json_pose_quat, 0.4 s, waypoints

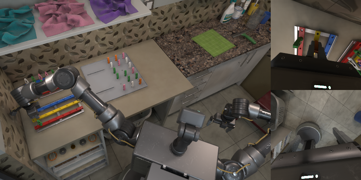R 387 -246 881, 0 0 -100, 0 -100 0, 110. L 39 799 914, 0 2 -100, 63 78 1, 11. Base. Camera -297 114 1977, 56 16 -81, 34 -94 6
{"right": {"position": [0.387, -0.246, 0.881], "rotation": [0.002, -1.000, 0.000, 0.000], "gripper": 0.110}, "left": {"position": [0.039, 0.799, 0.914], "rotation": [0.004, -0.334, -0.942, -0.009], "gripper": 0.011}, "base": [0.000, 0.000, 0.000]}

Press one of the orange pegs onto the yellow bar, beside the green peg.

{"right": {"position": [0.387, -0.244, 0.882], "rotation": [0.000, -1.000, 0.000, 0.000]}, "left": {"position": [0.039, 0.800, 0.903], "rotation": [0.000, -0.333, -0.943, -0.002], "gripper": 0.000}}
